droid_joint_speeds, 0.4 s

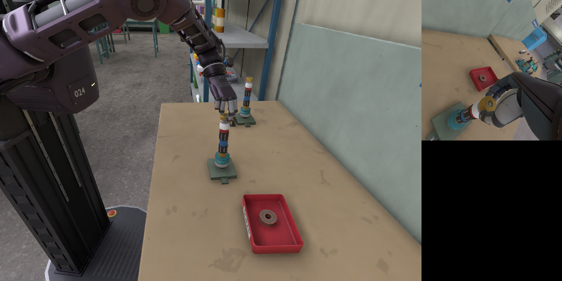R joints 120 -11 -131 82 102 -80 135, 512 49 214, 0 -1 -100, 58 -81 1, 25, tips 14 20 104, 20 58 105, 5 58 105, -8 35 47, -18 35 43. Torso joints 639. Camera 521 -537 506, -7 83 -55, 99 11 3

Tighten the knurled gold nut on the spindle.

[-0.15, 0.70, 0.35, 0.76, -1.18, 0.53, -1.02, 0.50, -0.002, -0.018, 0.000, 0.000, 0.018, 0.000, 0.000, 0.016, 0.000, 0.000, -0.004, 0.014, 0.001, -0.004, 0.011, 0.001]
